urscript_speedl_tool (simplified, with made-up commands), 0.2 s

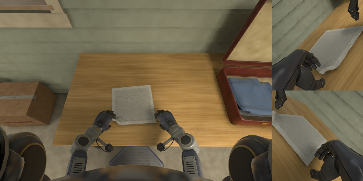R 131 714 208, -10 97 24, -38 -26 89, 35, tips 15 22 124, 21 72 125, 4 72 125, -12 73 122, -28 75 109. L -140 711 204, 10 96 24, -38 26 -89, 35, tips 15 -22 125, 21 -72 125, 4 -72 125, -12 -73 122, -27 -75 109. Base. Head 1 60. Camera 1561, 0 87 50, 100 0 0

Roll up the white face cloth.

right: speedl(in_tool([-0.017, -0.002, -0.051, 0.24, 0.01, 0.08]), a=5)
right: rq_move(150)
right: set_thumb([-0.004, -0.005, 0.000])
right: set_index([0.000, 0.000, 0.000])
right: set_middle([0.000, 0.010, 0.000])
right: set_ring([0.000, 0.010, 0.000])
right: set_little([0.000, 0.000, 0.000])
left: speedl(in_tool([-0.018, 0.012, -0.053, -0.24, 0.00, -0.12]), a=5)
left: rq_move(150)
left: set_thumb([-0.001, 0.007, 0.000])
left: set_index([0.000, 0.000, 0.000])
left: set_middle([0.000, 0.000, 0.000])
left: set_ring([0.000, 0.000, 0.000])
left: set_little([0.000, 0.000, 0.000])
set_base([0.000, 0.000, 0.00])
set_head([0.00, 0.00])
